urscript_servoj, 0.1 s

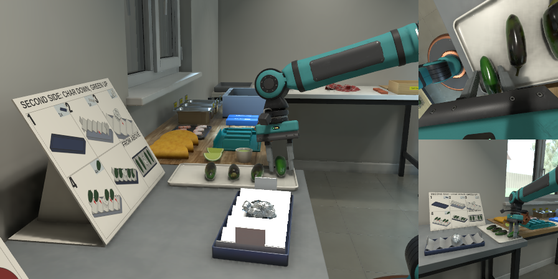R joints 20 -13 121 10 82 86, 463 -105 27, -10 21 -97, 94 -29 -16, 42. Camera 699 957 359, -4 -97 -23, -100 4 -1
servoj([0.3463, -0.2229, 2.1049, 0.1704, 1.4271, 1.5012])
rq_move(158)

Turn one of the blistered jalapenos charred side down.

servoj([0.3478, -0.2165, 2.1015, 0.1701, 1.4404, 1.4945])
rq_move(153)
